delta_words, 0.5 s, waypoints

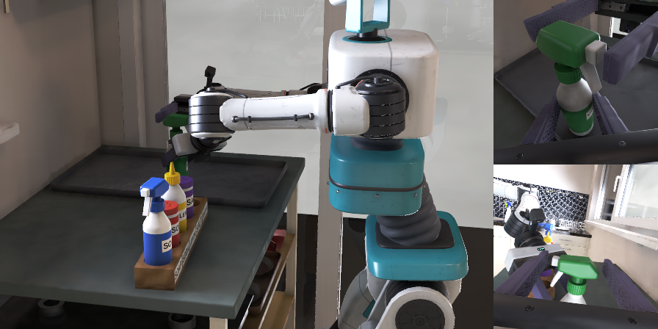R -171 498 1873, -31 0 -95, -95 0 31, 97. L -180 607 1878, -45 53 72, 85 0 53, 52. Base. Camera 701, 0 31 95, 100 0 0

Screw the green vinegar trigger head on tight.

R left 2 up 59 near 2 tipaway 17 ccw 2 tipleft 9 close 40 L right 0 close 12 B500500500
